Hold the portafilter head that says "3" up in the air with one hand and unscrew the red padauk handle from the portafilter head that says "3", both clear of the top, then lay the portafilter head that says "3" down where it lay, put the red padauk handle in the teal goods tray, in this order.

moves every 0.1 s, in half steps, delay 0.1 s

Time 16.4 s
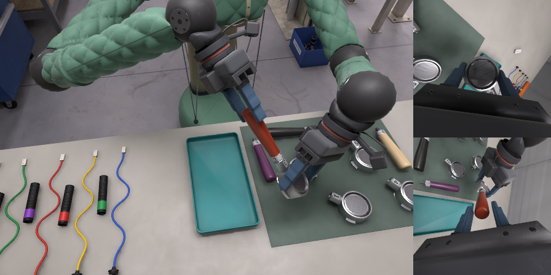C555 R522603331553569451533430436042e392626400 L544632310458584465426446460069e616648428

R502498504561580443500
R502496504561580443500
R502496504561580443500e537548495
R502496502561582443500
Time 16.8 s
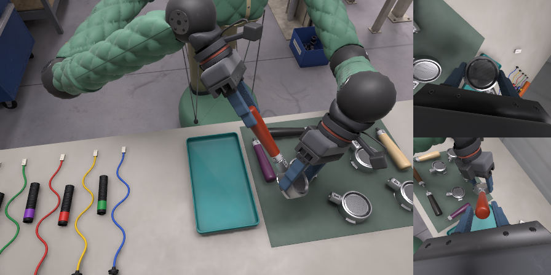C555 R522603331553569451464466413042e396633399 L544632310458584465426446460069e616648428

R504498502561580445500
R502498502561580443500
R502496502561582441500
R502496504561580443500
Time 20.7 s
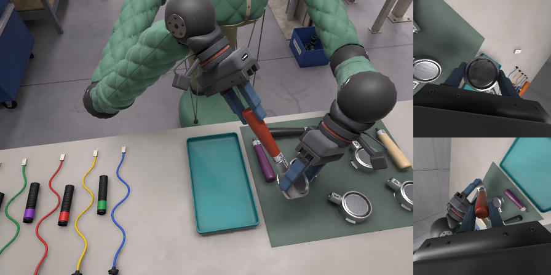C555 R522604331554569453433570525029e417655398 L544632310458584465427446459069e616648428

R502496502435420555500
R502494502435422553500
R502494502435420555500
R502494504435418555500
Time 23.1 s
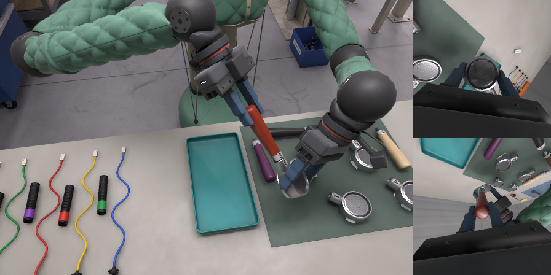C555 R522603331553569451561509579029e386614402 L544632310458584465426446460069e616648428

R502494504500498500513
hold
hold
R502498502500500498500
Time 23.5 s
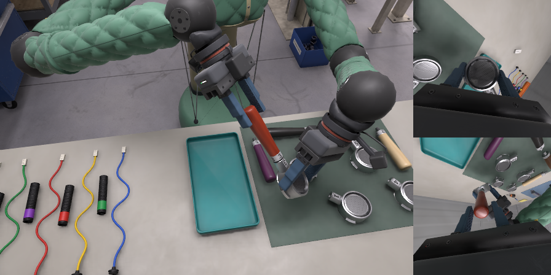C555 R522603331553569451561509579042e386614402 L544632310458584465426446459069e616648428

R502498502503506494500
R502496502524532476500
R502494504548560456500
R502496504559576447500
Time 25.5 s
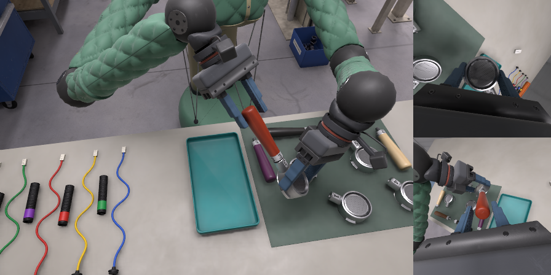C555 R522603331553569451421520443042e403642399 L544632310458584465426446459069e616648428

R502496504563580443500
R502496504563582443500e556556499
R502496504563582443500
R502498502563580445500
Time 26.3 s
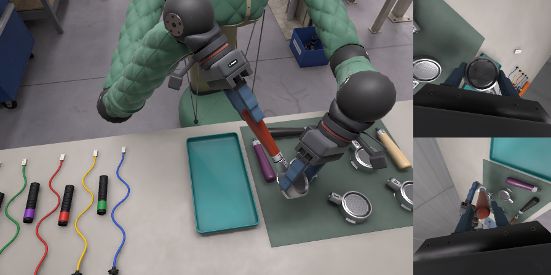C555 R522603331554569452479567571042e425662399 L544632310458584465426446459069e616648427

R502496502559576447500
R502496502537550465500
R502496504513518487500
hold
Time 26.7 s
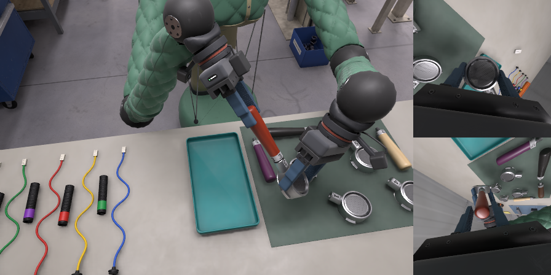C555 R522603331554568451531538587042e440671400 L544632310458584465426446459069e616648427

L500494504
R502496502500500502460
R502496502500500502460
R502494502500500500460
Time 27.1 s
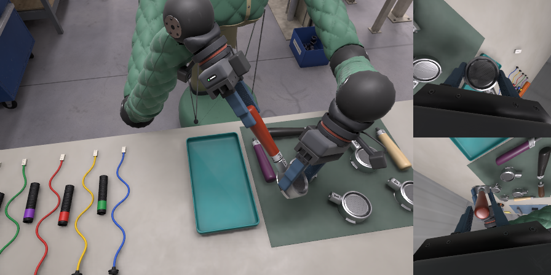C555 R522603331554569451531537587042e440671400 L544632310458584465426446459069e616648428

R502494502500500500462
L502494504
R502496504
R502496504494494503500
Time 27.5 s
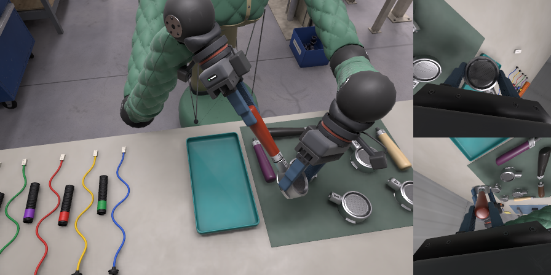C555 R522603331554569452531537588029e441670400 L544632310458584465426446459069e616648427

R502496504474468522500
R502494502450440542500
R500494502437424555500e420460497
R500494504435422557500 L500494504
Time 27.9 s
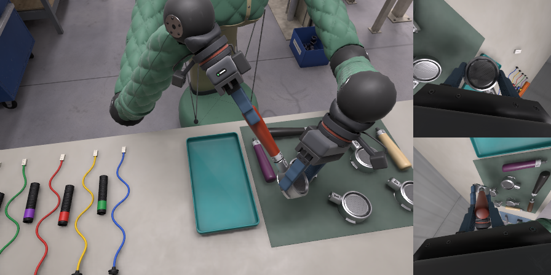C555 R522603331555569452497559581029e433667399 L544632310458584465427446459069e616648428

R500496502433420557500
R500496502435422557500 L502494504
R500494502433420557500
R502494502433422555500
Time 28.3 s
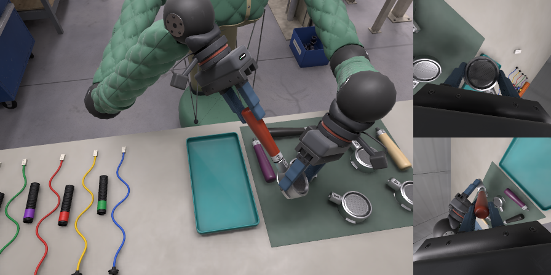C555 R522603331554569452436571529029e417656399 L544632310458584465427446459069e616648428

R502494502433420557500e454462502
R502494504433420555500
R502494504435420555500
R502494502435418555500
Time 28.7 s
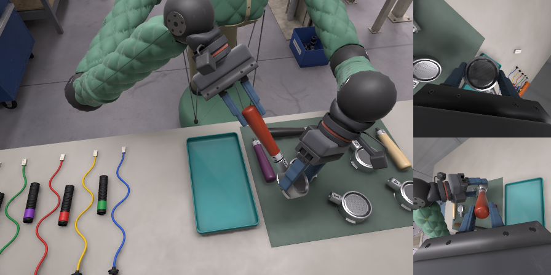C555 R522603331554568451417536457029e407647399 L544632310458584465426446459069e616648427

R502494504435420555500
R504494504435422555500
R504496504435420555500
R502494502437420555500
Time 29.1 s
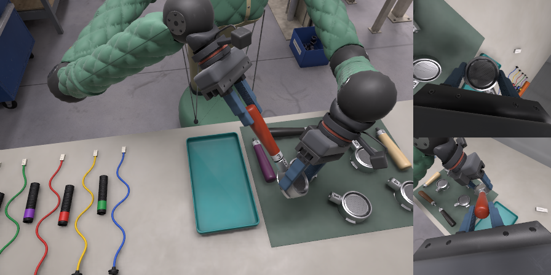C555 R522603332554568451453477415029e398637400 L544632310457583465427445460069e616648428

R502496502435420557500
R502494504435420557500
R502496504435420557500
R502494502435420555500
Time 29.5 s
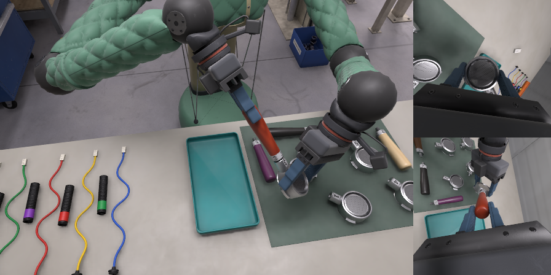C555 R522603332555569452521433428029e393629400 L544632310457583465426445460069e616648428

R502494502435420555500
R502494502435422555500
R502494504433422555500
R502494504433420555500
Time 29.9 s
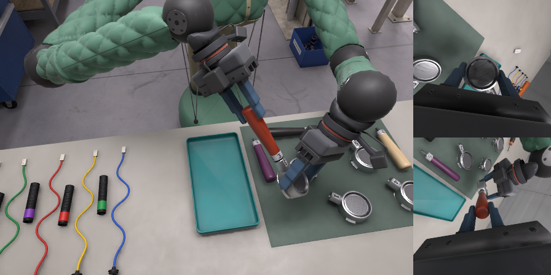C555 R522603332554569453570431479029e390623401 L544632310457583465426446460069e616648428

R502494504433418555500
R502494502435420555500
R502494502435420553500
R502494504437424551500
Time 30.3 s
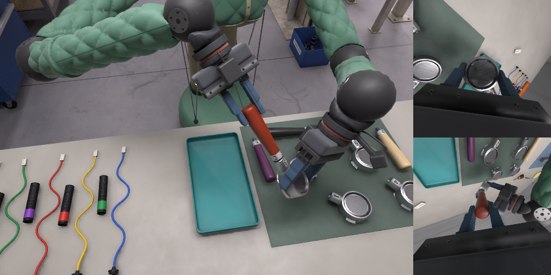C555 R522603332553570452579479557029e387617401 L544632310458584465426446460069e616648428

R502494504461452531500
R502494504485480511500
hold
hold
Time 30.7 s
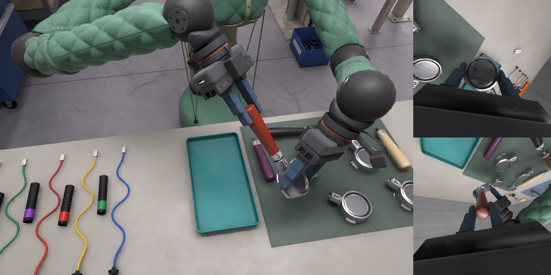C555 R522603331554569452561508579029e386614402 L544632310458584465426446459069e616648427

R504496504500500498513
hold
hold
hold
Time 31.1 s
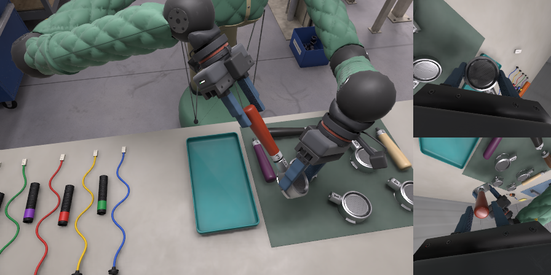C555 R522603332554569451561508579042e386614402 L544632310458584465426446459069e616648428

R500496504504504496500
R500496504524532478500
R502496502548562458500
R504498502559576447500
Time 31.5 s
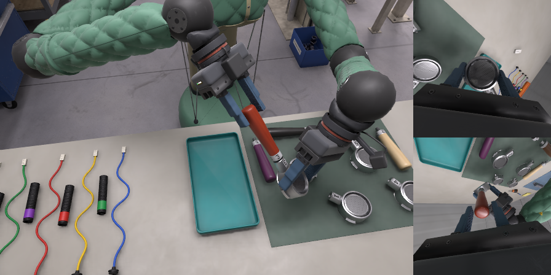C555 R522603332554568451572492569042e386615402 L544632310458584465426446459069e616648428

R502496502561578445500
R500496502563580443500
R500496504563582443500
R502496504561580443500
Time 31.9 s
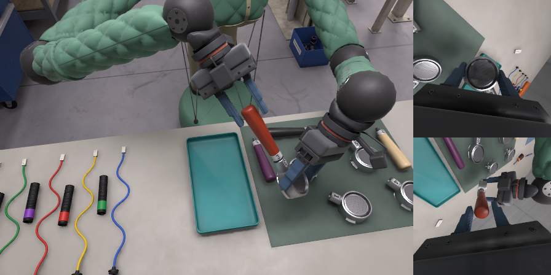C555 R522603331554569451581442507042e388620401 L544632310458584465426446459069e616648428

R504496504563580443500
R502498502563580443500
R502498502563582443500
R502496502563582443500
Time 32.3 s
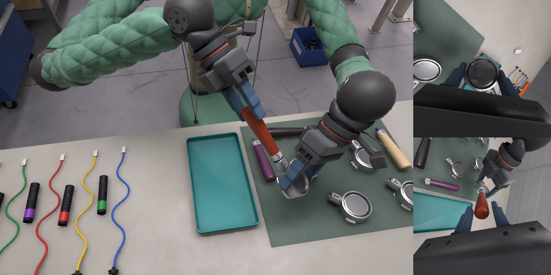C555 R522603332554569451537429441042e391626400 L544632310458584465426446459069e616648428

R502496504563582443500
R502498504561580445500
R502498504563580443500
R502496502561580443500e539550495
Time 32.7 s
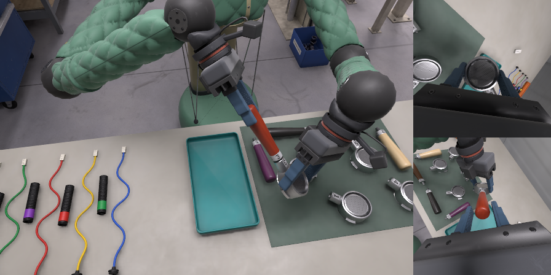C555 R522603332553569451468463413042e396633400 L544632310458584465426446459069e616648428

R502496502561580445500
R502498502561578445500
R502496502563580443500
R502496504563580443500
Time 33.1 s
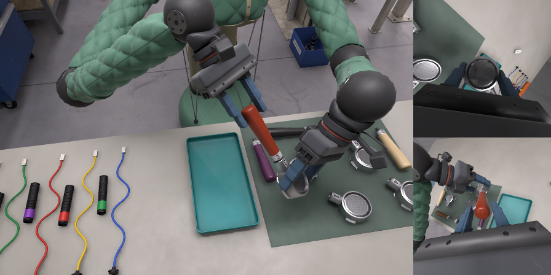C555 R522603332554569452421522443042e403642399 L544632310458584465426446459069e616648428

R502496504561580445500
R504496502561580445500e556556499
R502496502563580445500
R504498502563580443500
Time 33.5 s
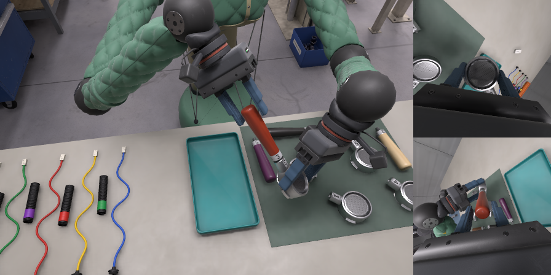C555 R522603332554569452426566511042e412651398 L544632310458584465426446459069e616648428

R502498502561580445500
R502496504563580443500
R502496504563582443500e584558505
R502496502563580443500
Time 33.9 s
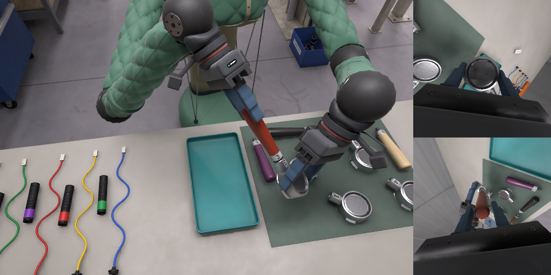C555 R522603332555568452480567572042e424662399 L544632310458584465426446459069e616648427

R504496502559576449500
R502496502537548467500
R502496504513520487500
R500496504502504498500
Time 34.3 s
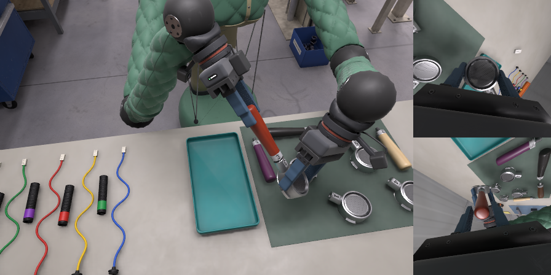C555 R522603332554568451530538587042e440671400 L544632310458584465426446460069e616648427

L500494504
R502496502500498502460
R502496502498500500460
R502496502498500500460
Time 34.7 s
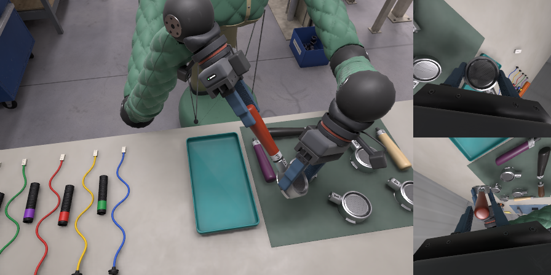C555 R522603332554569451531537587034e440671400 L544632310458584465426446459069e616648427

R502496504500500500490
R502494504496494504490 L502494504
R502496504474468522490
R502496502452440544500
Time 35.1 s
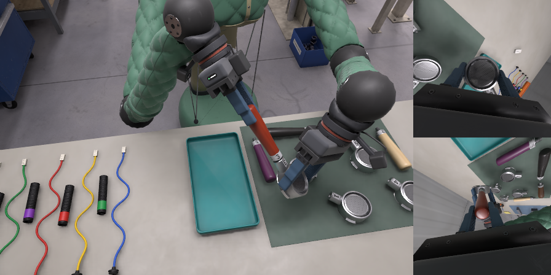C555 R522603332554568451530538587029e440671400 L544632310458584465426446460069e616648427

R500496502439424555500
R500494504435420559500e422454497
R502496504435420557500
R502494502433420559500
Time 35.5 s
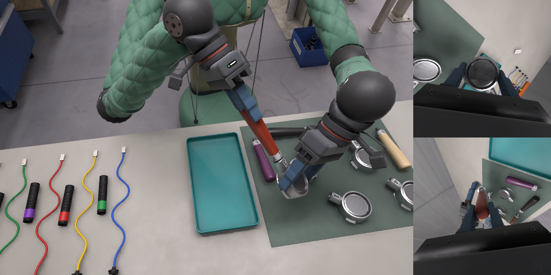C555 R522603332554569452463571560029e425662399 L544632310458584465426446460069e616648428

R502494502433422557500
R500494502435424555500
R500494504435422555500
R502494504435420557500
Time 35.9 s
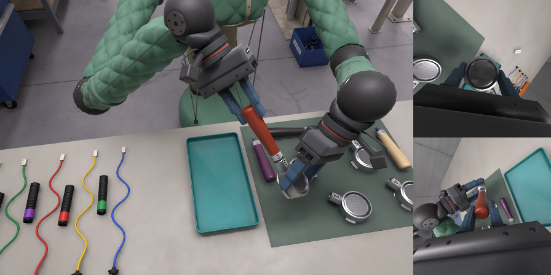C555 R522603332554569451419558493029e411651399 L544632310458584465426446459069e616648428

R502494504435420557500e466466503
R502494502435418557500
R502496502435420555500
R502494504435420555500
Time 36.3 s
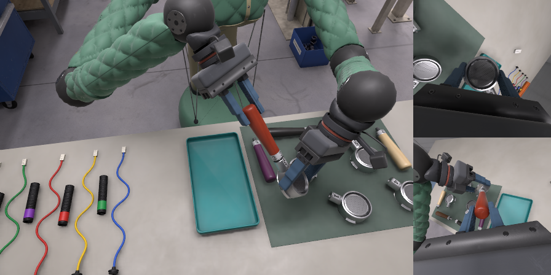C555 R522603332554569451428507431029e402642399 L544632310458584465427446459069e616648428

R502494504435420555500
R502494504435420557500
R502496504435420557500
R502494504435420557500
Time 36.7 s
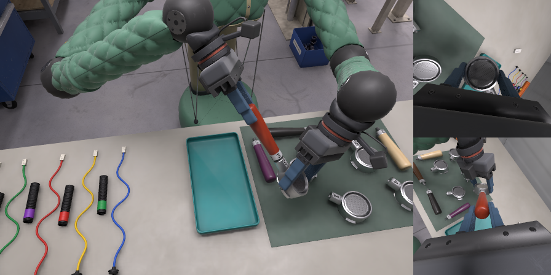C555 R522603332554568451485451414029e395633400 L544632310457583465426445460069e616648428

R502494502435420557500
R502494502435420557500
R502494502435422555500
R502494504435422557500
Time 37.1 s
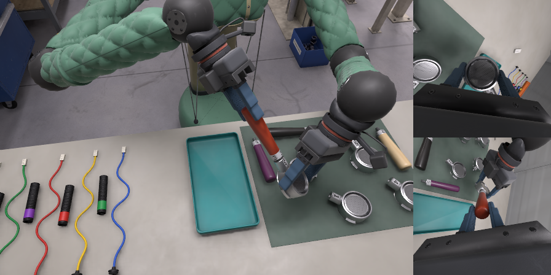C555 R522603332555569452544428447029e391626401 L544632310457583465426445460069e616648428

R502494504435422555500
R502494502433420555500
R502494502435420555500
R502494504435420555500
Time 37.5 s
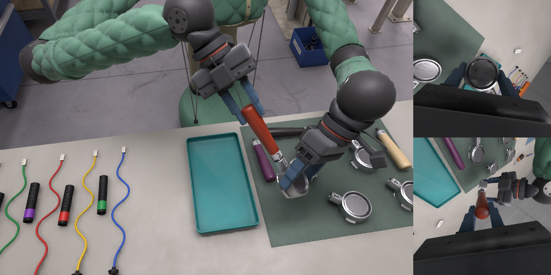C555 R522603332554569452583446515029e388620401 L544632310458583465426446460069e616648428

R502494504435420555500
R502494504439424551500
R502494504461452531500
R502494504485482511500
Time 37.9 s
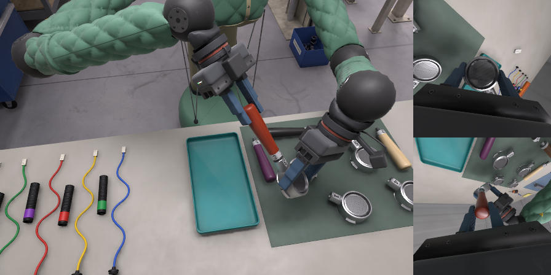C555 R522603332554569451564504577029e386615402 L544632310458584465426446460069e616648428

R502496504
hold
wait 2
R502494504500498498513 L502494502
hold
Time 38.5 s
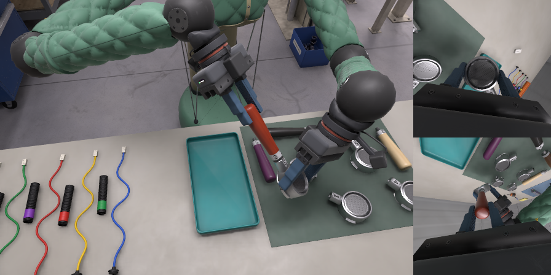C555 R522603332554569451562508578029e385614402 L544632310458584465426446460069e616648428

hold
hold
R502498502513518489500
R502496502537548467500
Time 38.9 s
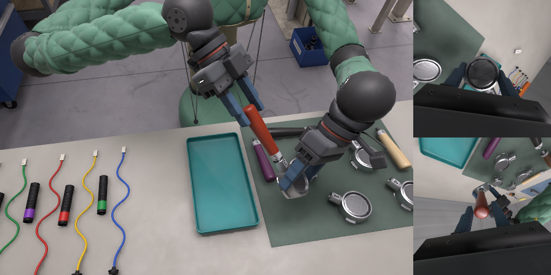C555 R522603332555568452561507579042e385614402 L544632310458584465426446459069e616648428

R502496504554572450500
R502496504561580443500
R502496502561580443500
R502496502561580443500
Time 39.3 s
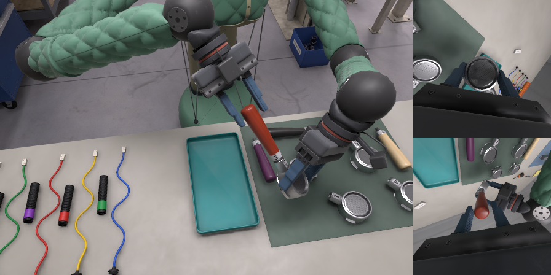C555 R522603332554568451582470548042e387618402 L544632310458584465426446459069e616648428

R502496502563582443500
R502498504563580443500
R500496504563580443500
R500496502561580443500
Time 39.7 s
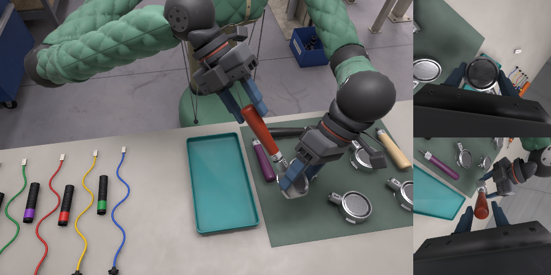C555 R522603332553569450564429470042e390624401 L544632310458584465426446459069e616648428

R502496502561580443500
R504498504561580443500
R502496504563582443500
R502496502561580443500
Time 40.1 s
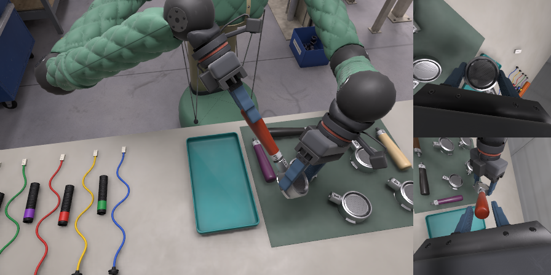C555 R521603332553569450501441419042e394630400 L544632310458584465426446459069e616648428

R502494502561580443500
R502496504563580443500
R502496504563580443500
R502498502563580443500
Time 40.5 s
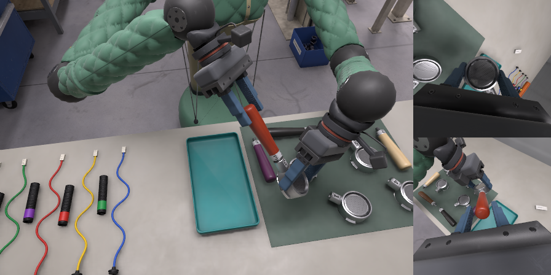C555 R522602332553569451438492422042e399638399 L544632310458584465426446459069e616648428

R502496502561580443500e544554498
R502496502563582443500
R502496504561578445500
R502496502561578445500
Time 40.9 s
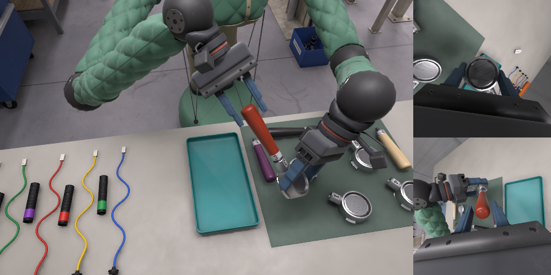C555 R521603332554569452416549477042e408647399 L544632310458584465426446459069e616648428

R502496504563580445500e562556499
R502496502563580445500
R502496502561580445500
R502496502563582443500
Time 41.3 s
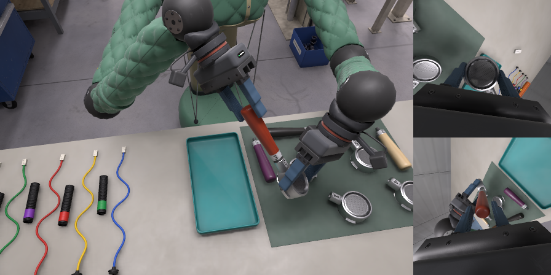C555 R521602332554569452442572538042e419657398 L544632310458584465426446459069e616648428

R502496504563580443500e584554505
R502496504563582443500
R502496502550564456500
R502496502524532478500
